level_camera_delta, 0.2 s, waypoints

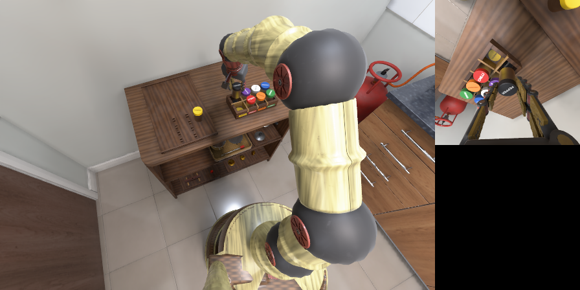R 92 639 653, 16 93 34, -90 0 43, 44. Camera 1535, 0 88 47, 100 0 0

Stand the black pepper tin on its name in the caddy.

R501511499500500500492
